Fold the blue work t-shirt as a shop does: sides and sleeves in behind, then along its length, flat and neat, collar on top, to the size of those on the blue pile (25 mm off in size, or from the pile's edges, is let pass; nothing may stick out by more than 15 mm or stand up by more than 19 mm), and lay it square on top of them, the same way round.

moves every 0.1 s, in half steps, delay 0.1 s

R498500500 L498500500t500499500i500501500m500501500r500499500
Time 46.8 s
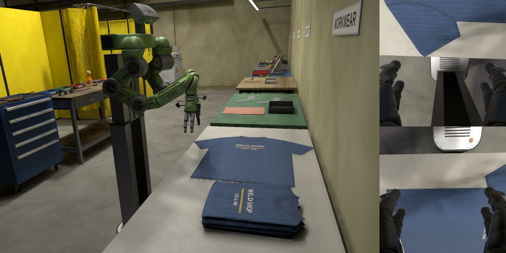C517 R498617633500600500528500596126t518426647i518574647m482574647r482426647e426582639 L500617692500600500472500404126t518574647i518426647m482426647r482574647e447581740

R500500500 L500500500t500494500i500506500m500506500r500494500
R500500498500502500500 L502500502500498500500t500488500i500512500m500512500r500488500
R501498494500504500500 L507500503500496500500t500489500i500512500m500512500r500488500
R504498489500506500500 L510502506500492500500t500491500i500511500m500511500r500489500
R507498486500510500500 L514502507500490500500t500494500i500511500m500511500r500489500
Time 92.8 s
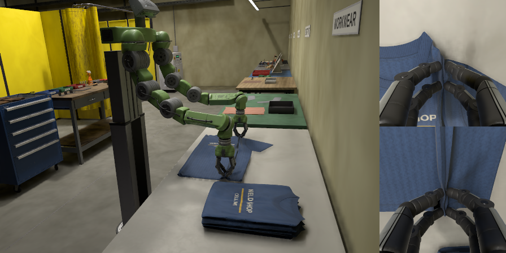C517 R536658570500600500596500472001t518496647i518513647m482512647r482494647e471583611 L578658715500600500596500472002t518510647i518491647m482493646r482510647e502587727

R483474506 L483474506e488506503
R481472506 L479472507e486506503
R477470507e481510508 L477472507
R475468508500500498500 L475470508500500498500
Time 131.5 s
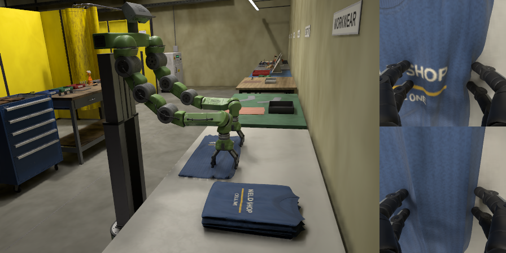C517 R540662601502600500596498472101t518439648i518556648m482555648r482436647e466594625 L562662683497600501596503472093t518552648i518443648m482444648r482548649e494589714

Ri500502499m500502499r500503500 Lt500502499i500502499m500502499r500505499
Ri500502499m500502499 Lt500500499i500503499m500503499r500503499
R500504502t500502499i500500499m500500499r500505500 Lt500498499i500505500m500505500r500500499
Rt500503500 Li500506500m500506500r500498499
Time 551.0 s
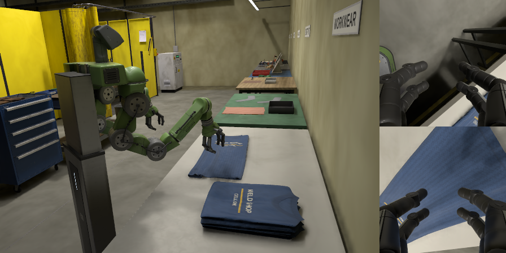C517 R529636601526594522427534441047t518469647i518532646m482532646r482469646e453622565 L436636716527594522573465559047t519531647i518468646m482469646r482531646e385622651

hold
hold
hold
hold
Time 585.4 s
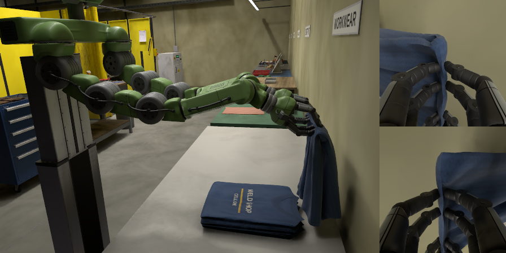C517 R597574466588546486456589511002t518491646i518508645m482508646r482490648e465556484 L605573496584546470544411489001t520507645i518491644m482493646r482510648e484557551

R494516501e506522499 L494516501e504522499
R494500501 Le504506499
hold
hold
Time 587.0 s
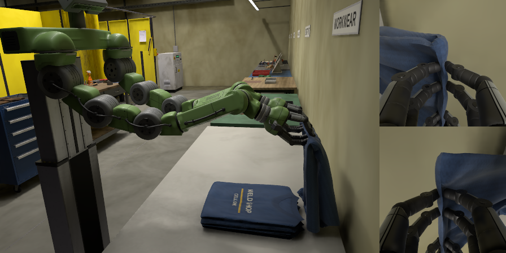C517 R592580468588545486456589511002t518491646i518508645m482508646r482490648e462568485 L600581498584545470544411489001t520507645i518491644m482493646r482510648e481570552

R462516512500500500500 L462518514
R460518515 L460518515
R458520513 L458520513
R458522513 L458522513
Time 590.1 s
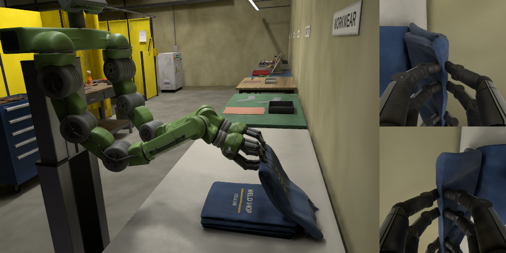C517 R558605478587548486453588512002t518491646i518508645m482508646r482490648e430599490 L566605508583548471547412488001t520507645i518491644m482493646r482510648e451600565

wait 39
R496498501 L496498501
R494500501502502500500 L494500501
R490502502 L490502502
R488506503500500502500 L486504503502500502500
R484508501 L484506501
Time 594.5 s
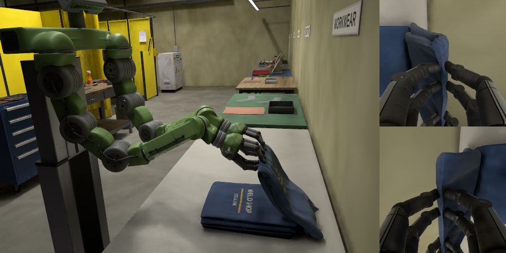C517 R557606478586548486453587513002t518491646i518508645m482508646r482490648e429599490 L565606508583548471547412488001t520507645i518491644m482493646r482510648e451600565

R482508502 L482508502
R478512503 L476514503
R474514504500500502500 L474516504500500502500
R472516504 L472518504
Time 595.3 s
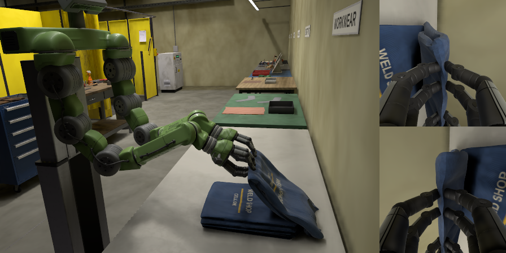C517 R548613479585551486451586513002t518491646i518508645m482508646r482490648e420603491 L555613509582550472549414487001t520507645i518491644m482493647r482510648e443604568

R462526506500500502500 L463526508500500502500
R461530509 L461530509500500502500
R461532511500500502500 L461532509500500502500
R459534511 L459534511
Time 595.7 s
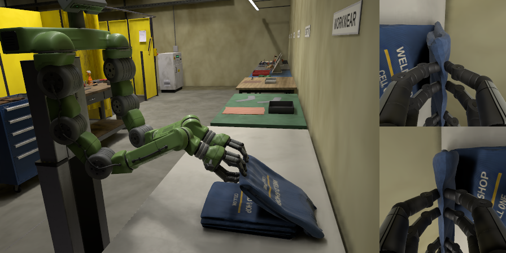C517 R540619480585552487450585513002t518491646i518508645m482508646r482490648e413606491 L548619510581552472550414487001t520507645i518491644m482493647r482510648e437607572

R459534509 L459534511500500502500t499479488
R459536509500500502500 L459536511
R459534511 L461534509
R461534511500500502500 L461534511500500502500
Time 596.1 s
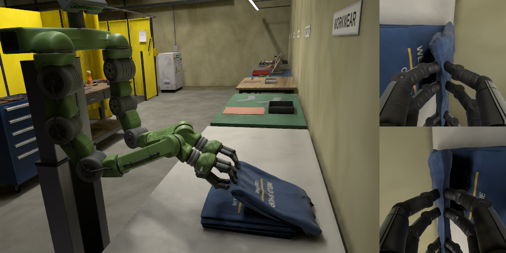C517 R532626482584553487448585513002t518491646i518508645m482508646r482490648e404609492 L540626512580553472551415487001t520507645i518491644m482493647r482510648e430610576

R461534511 L461534511
R464532512502500502500 L463532510501500504500
R464530512503500503500 L465530510
R465528510 L466528512500500502500
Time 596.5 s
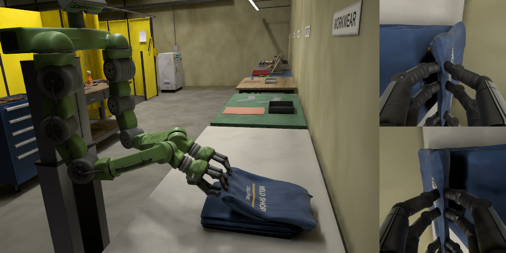C517 R524634485583554488447584513002t518491646i518508645m482508646r482490648e396610492 L532634514579554472553416487001t520507645i518491644m482493647r482510648e424611581

R467528509500500502500 L466530512500500502500
R469526509500500502500 L469526509500500502500
R471524508500500502500 L471524508
R475522509500500502500 L475520508500500502500
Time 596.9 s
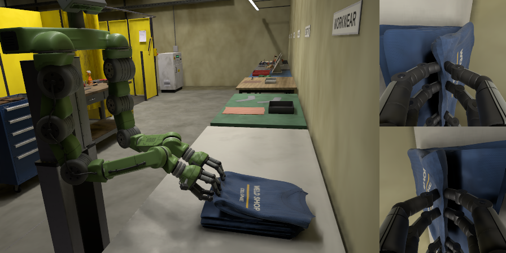C517 R518640487582556488446583514002t518491646i518508645m482508647r482490648e389611492 L525640516578556473554417486001t520507645i518491644m482493647r482510648e419612585

R477520509 L477520507
R479516507 L479518507
R481514506500500502500 L481514506
R483512506 L485512505500500502500
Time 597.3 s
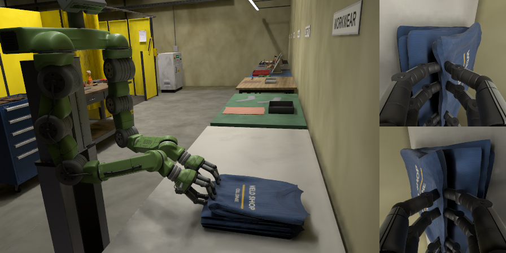C517 R513644488582557488445582514002t518491646i518508645m482508647r482490648e385611492 L521645518578557473555418486001t520507645i518491644m482493647r482510648e415612588

R487510505 L489510505
R492506502 L491506504
R494502501
L496504501
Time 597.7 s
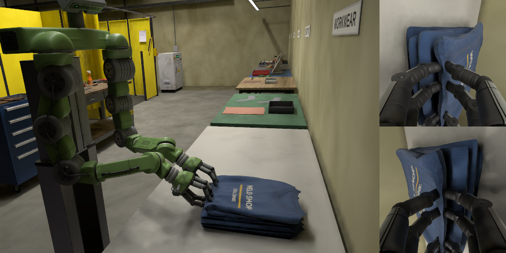C517 R511647489581558488444582514002t518491646i518508645m482508647r482490648e383611492 L518646519577557473556418486001t520507645i518491644m482493647r482510648e414612589

hold
L498502500
hold
hold
hold
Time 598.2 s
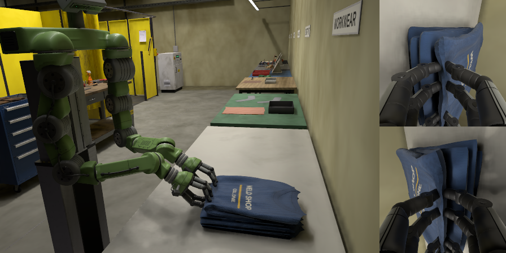C517 R510647489581558488444582514002t518491646i518508645m482508647r482490648e383611492 L518647519577557473556418486001t520507645i518491644m482493647r482510648e414612589

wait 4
R498500500
Lr500462475
R500496500t501517490i500475486m500471482r500531481 L500498500t499483491i500524487m500529482r500468481
R502492500t501503496i500492495m500490493r500511492 L502494500t499498497i500508496m500509493r500488492
R504490499t501490500i500510501m500510499r500492498 L504490499t499512501i500491501m500489499r500508498
R504490499t501487501i500515502m500515500r500487499 L504488499t499515501i500486502m500484500r500513499
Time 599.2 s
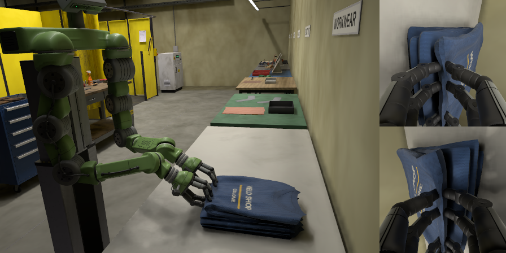C517 R511646489581558488444582514002t518490645i518508645m482508646r482490647e383611492 L518647519577557473556418486002t520508645i518491644m482493646r482510648e414612589

R504490499t500487502i500518502m500517501r500485500 L504488499t499515501i500484502m500483501r500515500
R502490500t500493501i500511501m500511501r500490501 L504490499t500508501i500488502m500489501
R502490500t500498500i500507501m500504500r500496500 L504492499t500502500i500490501m500496500r500504500
R504490499t500501500i500504501m500499500r500500501 L504490499t500499500i500493501m500501500
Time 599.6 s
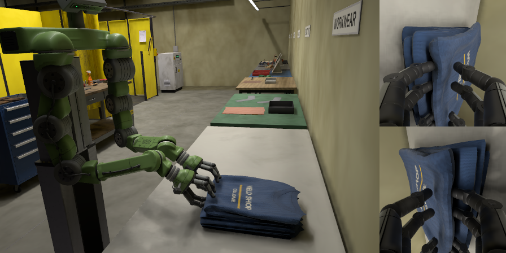C517 R512644489581558488444582514030t518476646i518522646m482524646r482477646e384611492 L519645518577557473556418486030t518524646i518479646m482476646r482523646e415612588

Ri500501500r500501500 Lt500498500i500494501r500499500
Ri500498500 Li500497501
R496498501r500501500 L497498503i500501500
R494498501 L495498503i500502500
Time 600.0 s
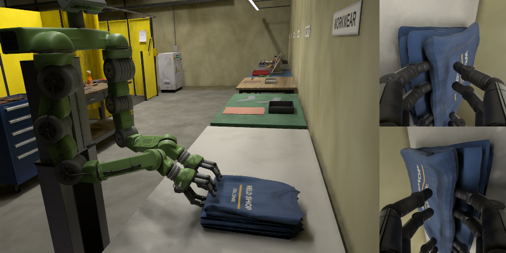C517 R513643488581558488444582514032t519477646i518525646m482523646r482477646e385611492 L520643518577557473556418486034t519523646i518473647m482477646r482524646e415612588

R489498505 L490498502i500503500
R485498505 L484498503i500503500
R481498506 L481498506
R477498505 L477498507
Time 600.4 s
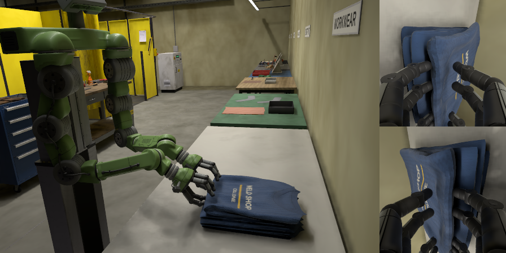C517 R511643489581558488444582514030t519477646i518523646m482523646r482477647e383611492 L518643519577557473556418486031t519523646i518475647m482477646r482524646e414612589

R473498506 L473498506i500501500
R471496508 L471498506
R471498508 L471498508
R471498508 L471496508
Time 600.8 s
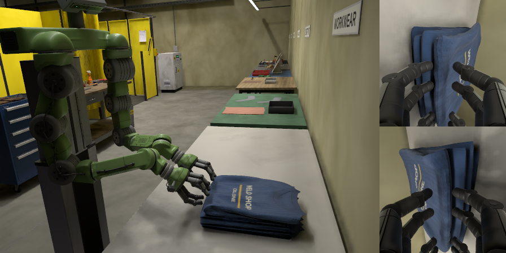C517 R506643490581558488444582514030t519477646i518523646m482523646r482477647e378610491 L513643520577557473556418486030t519523646i518477647m482477646r482524646e411612592

R471498508 L471498508
R473498508 L473498508
R477498507 L477500507
R480498504 L480498504
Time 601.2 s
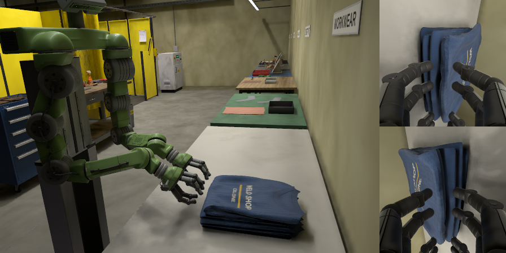C517 R500643492581558488444582514030t519477646i518523646m482523646r482477647e373609490 L508643522577557473556418486030t519523646i518477647m482477646r482524646e408611596

R486500503 L486498503
R492498502 L490498502
R494498501
hold
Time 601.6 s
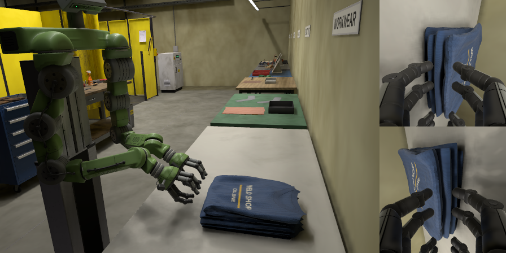C517 R497642493581558488444582514030t519477646i518523646m482523646r482477647e370609489 L505642522577557473556418486030t519523646i518477647m482477646r482524646e407611598

L498500500
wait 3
R500500502
L500500500
R500500500
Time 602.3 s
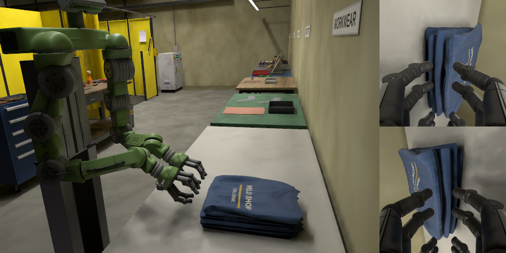C517 R497642493581558488444582514030t519477646i518523646m482523646r482477647e370609489 L504643522577557473556418486030t519523646i518477647m482477646r482524646e406611598

hold
hold
R498498500t500498500i500501500m500502500r500498500 L500496502t500502500i500499500m500498500r500501500
R498494498500502502500t500493500i500507500m500507500r500493500 L500492502500500502500t500507500i500493500m500493500r500506500
R499488496499502504500t500487500i500513500m500513500r500487500 L500486502501500504500t500513500i500487500m500487500r500512500
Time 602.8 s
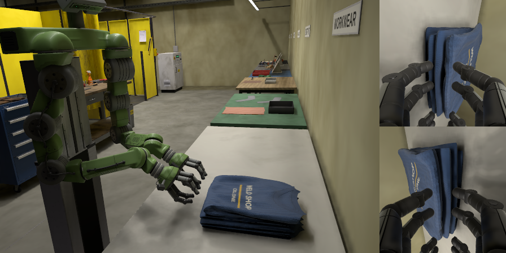C517 R497642493581558488444582514031t519477646i518523646m482523646r482477647e370609489 L505643523577557473556418486030t519523647i518477647m482477646r482524646e407611598

R499482496499500506500t500484500i500517500m500517500r500483500 L501480504501500506500t500516500i500483500m500483500r500516500
R499476494502500508500t500482500i500518500m500519500r500482500 L501474506502500508500t500518500i500482500m500481500r500519500
R500468492502502508500t500482500i500519500m500519500r500481500 L503470505504498509500t500518500i500481500m500481500r500519500
R502462491502502510500t500482500i500519500m500519500r500481500 L507464505505498511500t500518500i500481500m500481500r500519500
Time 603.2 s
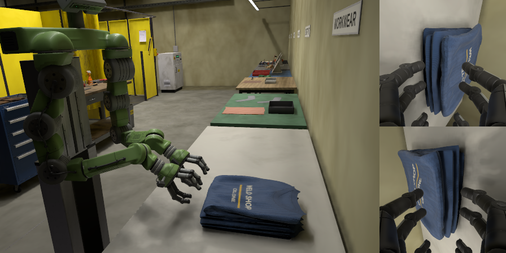C517 R497639492578561488441579515063t519460647i518539647m482539647r482461647e372608490 L505639523575561473559421485063t519540647i518461647m482461647r482539647e407610597

R504458491501502512500t500482500i500519500m500519500r500481500 L509458504505498511500t500517500i500481500m500481500r500519500
R508456488501502516500t500485501i500519500m500519500r500481500 L511454504505498513500t500518500i500481500m500481500r500519500
R510452488501502516500t500484500i500518499m500517499r500482499 L513452505505498515500t500516500i500482500m500482500r500518500
R513450487504502518500 L517450504506500517500i500488499
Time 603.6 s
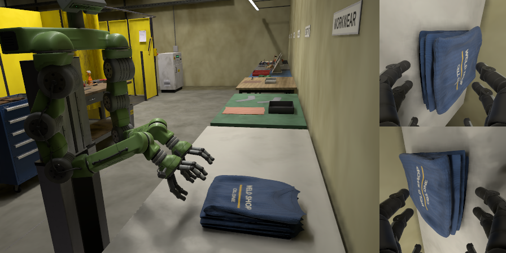C517 R498631489572568487434573517109t519437647i518562647m482563647r482438647e378608491 L507631524570568477566427484109t519563647i518438647m482438647r482562647e411610592

R517448484504502518500m500505500 L521448504506500517500t500505500
R523446483502502520500t500497499i500501500r500499500 L529446500506498517500t500503500
R531444481502502520500t500499500 L534444499508498519500t500501500
R538444479502502520500 L542444497508498519500
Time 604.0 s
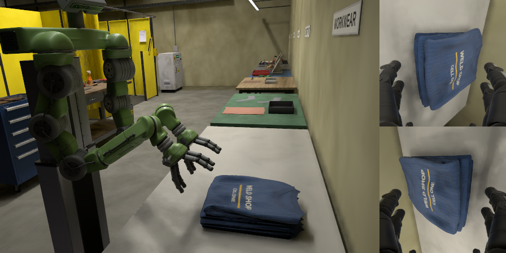C517 R501621486563577488426564519126t519426647i518574646m482574646r482426646e392606492 L511620525561577480574436481126t519574647i518426647m482425647r482574647e421608582

R544444478502500520500 L549444498506498519500
R547446480505500521500 L552446495507498521500
R549448479505502521500 L554448494507498521500
R551452479502502520500 L554452492506498519500
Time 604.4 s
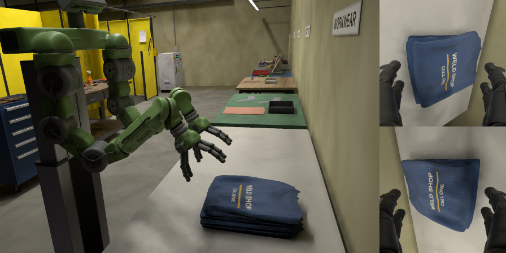C517 R510609481551586490417552521126t519426647i518574646m482574647r482426646e414598491 L521609524549586484583448479126t519574647i518426646m482425647r482574647e439600571

R551454479502502518500 L554456492506500517500
R547460480504500518500 L552460493506500517500
R547464480504500518500 L550464493506498517500
R547470481502500518500 L549468491505500515500
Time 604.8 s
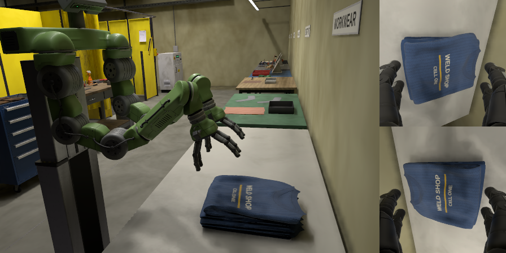C517 R521600477538592492411539523126t519426647i518574646m482574647r482426646e433585488 L533601522537592489589462477126t519574647i518426646m482426647r482574647e456587563

R548472483501500516500 L549474491505500515500
R544476484503502514500 L545478492505500513500
R540478485503502512500 L541478491503500512500
R534482488502500510500 L535480492502500510500
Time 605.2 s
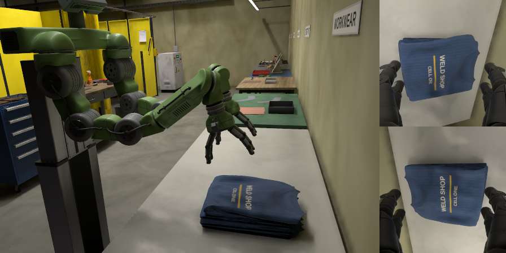C517 R531595473526596494407526524126t519426647i518574646m482574647r482426646e447571485 L543595520526596493593474476126t519574647i518426646m482426647r482574647e469573557

R530484489502500508500 L532484495502500508500
R525488492501500506500 L526488496503500505500
R519490494501500504500 L520490496503500503500
R511494495500500502500 L512492497501500504500
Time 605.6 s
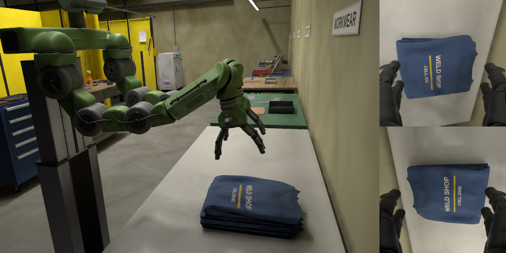C517 R538592470519598495405519525126t519426647i518574646m482574647r482426646e456561483 L551592519519598495595481476126t519574647i518426646m482426647r482574647e477564555

R505496497500500502500 L506496499
hold
hold
L497496503
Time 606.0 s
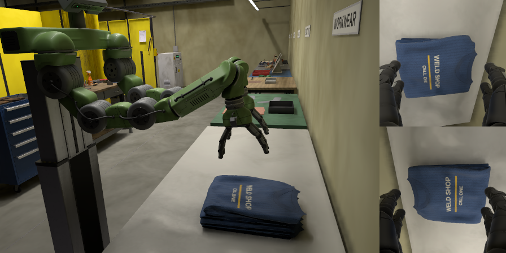C517 R541592469517599496405517525126t519426647i518574646m482574647r482426646e459558482 L553592518517599496595483476126t519574647i518426646m482426647r482574647e479561554

hold
hold
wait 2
R495496503
hold
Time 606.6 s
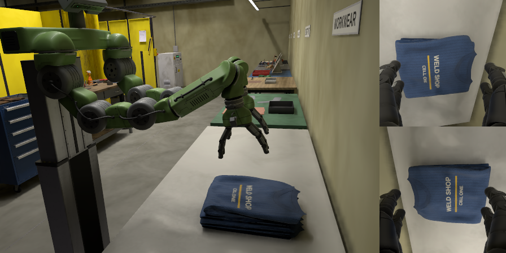C517 R541592470517598496405517525126t519426647i518574646m482574647r482426646e459559482 L553592518517598496595483476126t519574647i518426646m482426647r482574647e479561554

R496498501
hold
hold
R496498501t500506500i500494500m500495500r500506500 L494500501t500495500i500506500m500506500r500494500
R494500501t500511500i500488500m500489500r500512500 L492500502t500489500i500512500m500512500r500489500
